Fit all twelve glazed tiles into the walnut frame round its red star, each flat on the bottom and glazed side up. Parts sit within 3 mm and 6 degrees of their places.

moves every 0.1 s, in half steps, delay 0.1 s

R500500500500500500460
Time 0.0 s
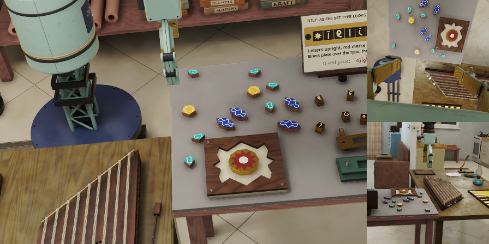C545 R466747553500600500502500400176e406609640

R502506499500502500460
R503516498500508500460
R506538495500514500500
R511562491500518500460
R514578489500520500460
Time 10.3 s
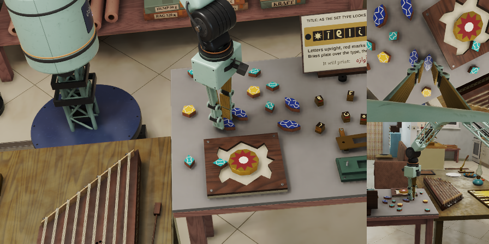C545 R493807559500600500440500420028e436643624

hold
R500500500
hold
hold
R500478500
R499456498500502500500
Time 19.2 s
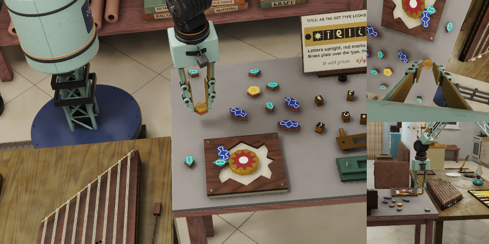C545 R480794561499600501401499486037e426629629

R572506420498532497500
R572512420496532498500
R570518421495532497500
R562522430495530497500
R552522440495528497500
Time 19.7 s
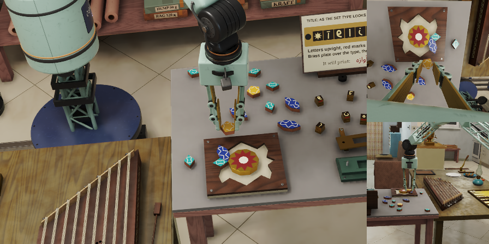C545 R499796541498600502401498515037e435648619

R534520460495522497500
R518514478496514495500
R507506492
R500504497499502498500
R498502501
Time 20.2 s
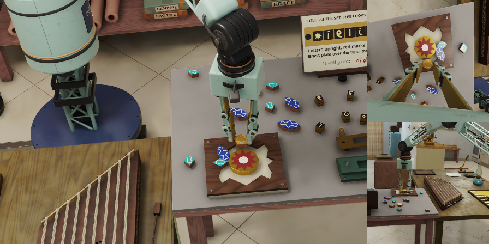C545 R505799534500600500404500529037e439659614

hold
R500500500
R500506500
R500510500
R500512500
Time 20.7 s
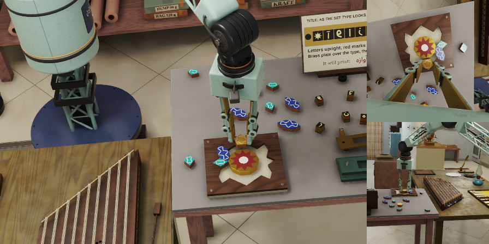C545 R505800534500600500404500529037e439659614

R500512500
R500512500
R500512500
R500510500
R500510500
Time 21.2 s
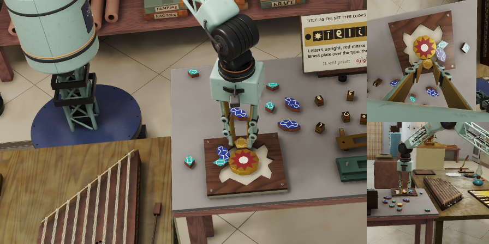C545 R505803534500600500404500529037e440661614

R500508500
hold
hold
R500500500500500500510
R500500500500500500506
hold
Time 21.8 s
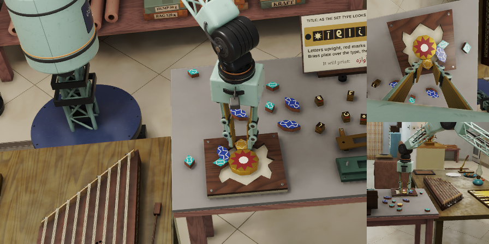C545 R505805534500600500404500529037e440662613

R500500500
hold
hold
R500484500
R501470502500500500509
R502462512500496500500
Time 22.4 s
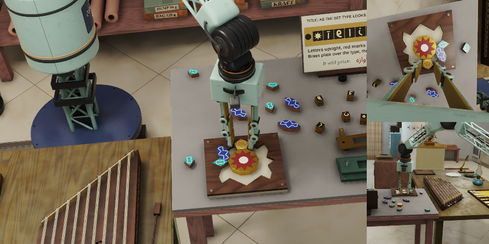C545 R505803534500600500404500529043e440661613

R506468526500492500500
R514476556500488500500
R521480581500486500500
R523488597500484500500
R523494599501484502500
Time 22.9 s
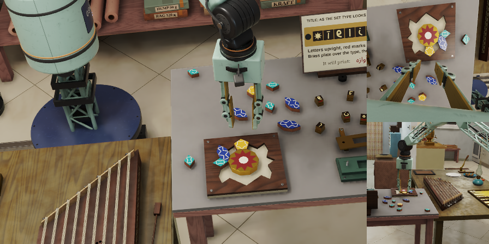C545 R508796547501600499402501520052e440651621

R523500599501484502500
R524504601501484502500
R524512601504484502500
R523520597504484502500
R520526586503486500500
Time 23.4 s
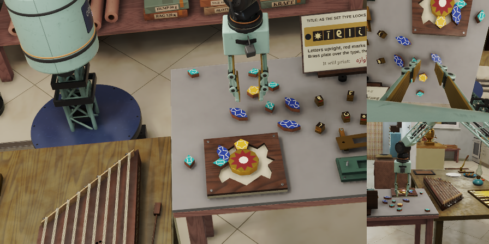C545 R514797573500600499400500505052e445640636

R519524575503486500500
R512522547503488500500
R507518525
R501508507
R500502503
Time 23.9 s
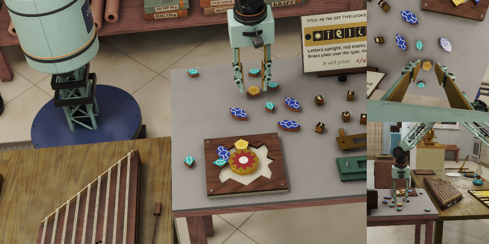C545 R518803587500600499400500496052e450638643

hold
hold
R502508499
R502516499
R500520500
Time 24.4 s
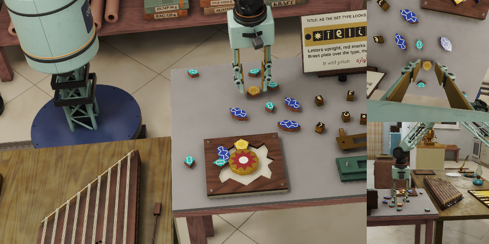C545 R518804587500600500400500496052e450639643

R500514500
R500510500
R500508500
hold
hold
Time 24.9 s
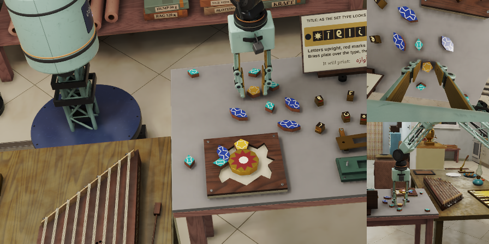C545 R518807587500600500400500496052e451641642

R500500500500498500481
hold
R500500500500500500500
hold
hold
hold
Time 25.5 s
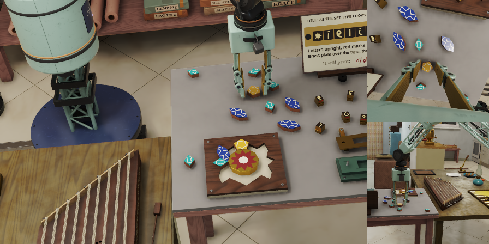C545 R518807587500600500400500495052e451641642

hold
hold
hold
R500500500500500500494
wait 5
R500478500
R500458500
R498448491500498500500
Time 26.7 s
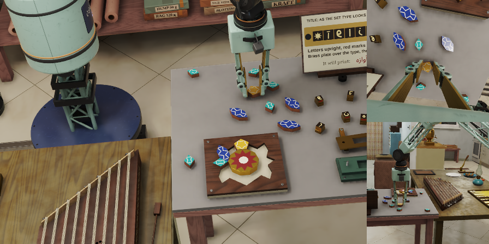C545 R518806587500600500400500495037e451640642

R497458474500496500500
R492468442501494502500
R486474412501492502500
R484486390502490499500
R483496386499490498500
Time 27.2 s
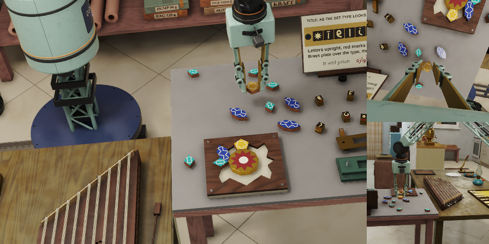C545 R516795576500600500400500491037e446639639

R483500383497490500500
R483502383497490500500
R482502381497490500500
R483502383496490498500
R483504383496490498500
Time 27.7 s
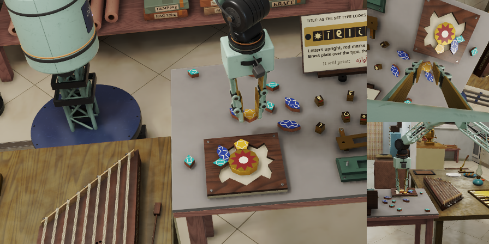C545 R512794546499600502402500482037e443653621

R483506383496490498500
R485512384496490498500
R485516384494490499500
R486520396494490499500
R489524412496490498500
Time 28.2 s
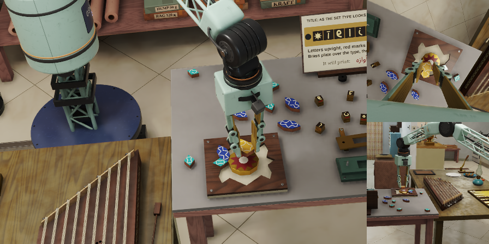C545 R507795516500600502404500473037e440676605

R494520441496492498500
R497514467
hold
R502502499
hold
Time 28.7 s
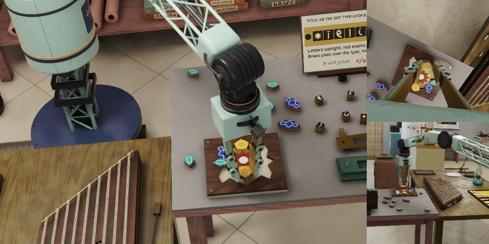C545 R505799503500600501405500467037e438694597

R500502500
hold
R500506500
R502510499
R502512499
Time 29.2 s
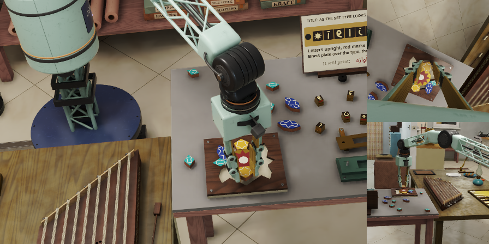C545 R506800503500600500405500467037e439693597

R500512500
R500510500
R500512500
R500512500
R500512500
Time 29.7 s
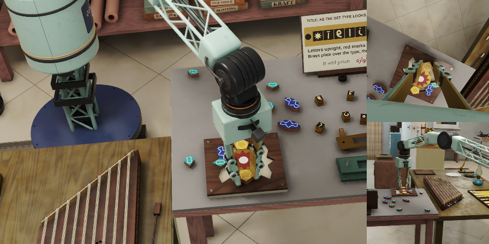C545 R506803502500600500405500467037e439695597

R500508500
hold
hold
R500500500500500500510
R500500500500500500506
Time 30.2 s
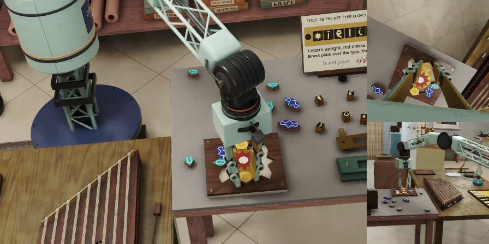C545 R506805503500600500405500467037e439695597

hold
hold
hold
hold
R500484500
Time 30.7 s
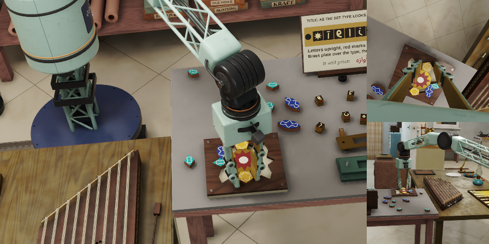C545 R506805503500600500405500467043e439695597

R500470500500498500494
R491462505500494500500
R477468513500490500500
R456476528500486500500
R439480539500484500500
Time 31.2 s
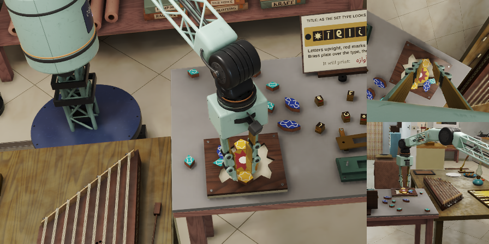C545 R502798504500600500407500462037e437688598

R424488545500482500500
R416494549501480502500
R413506551502478503500
R415516550504478502500
R424524545504480502500
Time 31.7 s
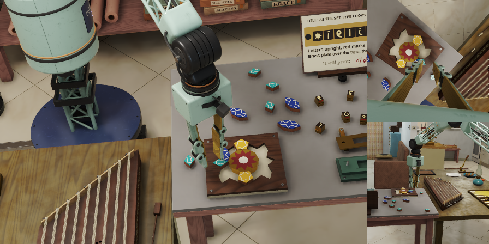C545 R482797517501600498416500446037e426659605

R433526538502480503500
R454524526502484503500
R474518516502490503500
R489512506
hold
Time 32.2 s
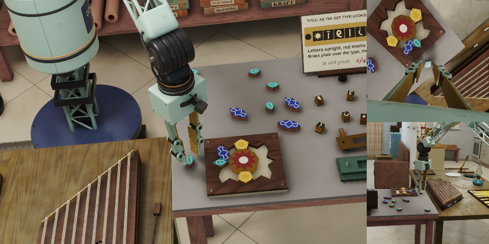C545 R469803524501600499424500435037e419649607

hold
hold
R500506500
R500512500
R500514500
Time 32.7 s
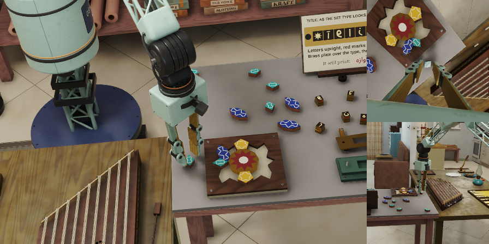C545 R469804524500600500424500435037e419650607

R500512500
R500508500
R500506500
hold
R500500500500500500481
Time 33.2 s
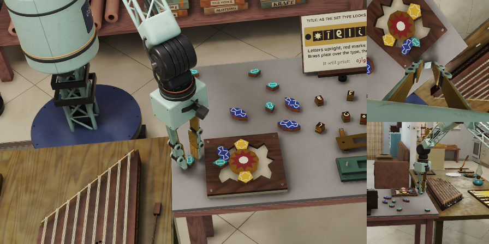C545 R469806524500600500424500435037e420652606

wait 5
R500500500500500500494
hold
hold
R500480500
R501460502
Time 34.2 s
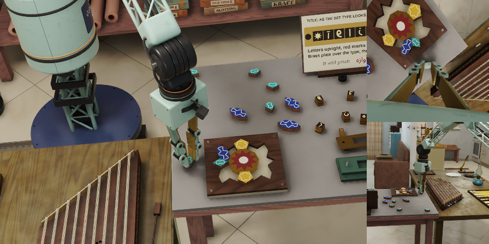C545 R469806524500600500424500435022e420652606

R508450504500504500500
R521460504501510502500
R548472505501518502500
R573478511501524502500
R588492514500526500500
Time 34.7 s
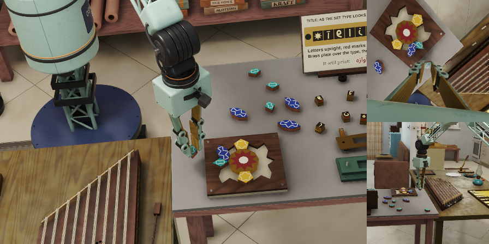C545 R474796525500600500419500441022e421648609

R591504515499526498500
R584514512499528498500
R571518512499526498500
R546518507499518496500
R524512504499510496500
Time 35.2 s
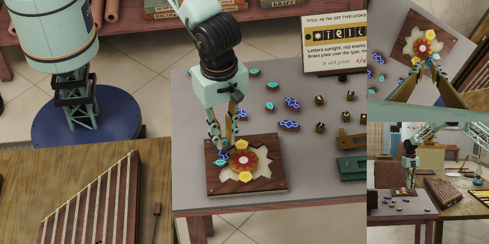C545 R495797529498600500407499463022e434657612

R507504502
hold
R499500498
hold
hold
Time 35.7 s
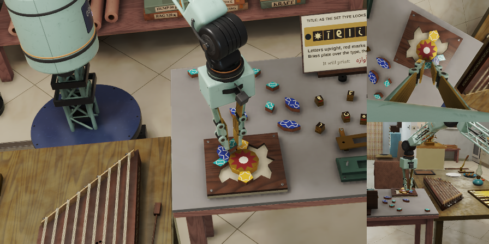C545 R498799529500600500406500467022e435658612

hold
R500502500
R500506500
R500510500
R500510500
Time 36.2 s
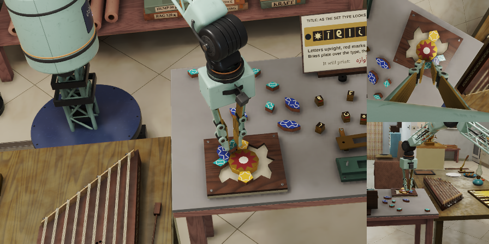C545 R499799529500600500406500467022e435658612

R500510500
R500510500
R500510500
R500510500
R500506500
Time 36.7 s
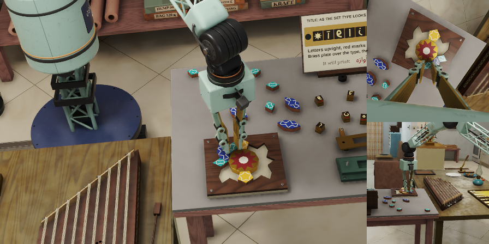C545 R499802529500600500406500467022e436660611

hold
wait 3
R500500500500500500510
R500500500500500500509
hold
hold
